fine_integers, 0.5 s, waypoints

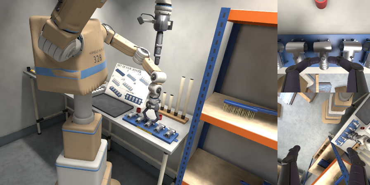R 364 -189 541, 0 0 -100, 0 100 0, 126, tips 0 -74 146, 0 74 147. L 404 138 51, 0 0 -100, 86 -52 0, 17, tips 0 17 130, 0 -17 131. Base. Camera 324 -867 670, -2 92 -39, 99 6 10
36388,-18883,54083,4,-31402,-7,12610,0,-7440,14611,0,7365,14673,40363,13833,5070,27356,15418,-79,1716,0,1726,12984,0,-1651,13067,0,0,0

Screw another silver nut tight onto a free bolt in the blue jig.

36383,-18884,54081,4,-31406,10,12610,0,-7436,14613,0,7360,14675,40312,13718,5061,15045,27628,-84,1698,0,1739,13053,0,-1683,13055,26,-5,0
